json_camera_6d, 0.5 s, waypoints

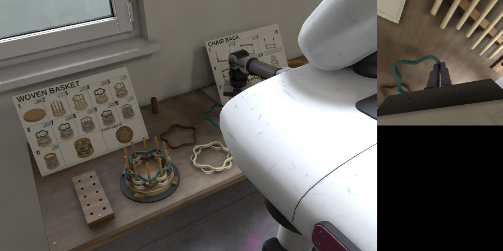R 202 -66 1324, 6 80 59, 96 11 -25, 5. Base. Camera 813, -5 -80 -59
{"arm": {"position": [0.202, -0.066, 1.324], "rotation": [0.260, -0.586, 0.767, 0.964, 0.106, -0.245], "gripper": 0.005}, "base": [0.000, 0.000, 0.000]}

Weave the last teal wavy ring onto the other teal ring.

{"arm": {"position": [0.163, -0.120, 1.236], "rotation": [0.295, -0.578, 0.761, 0.954, 0.129, -0.271], "gripper": 0.000}, "base": [0.000, 0.000, 0.000]}
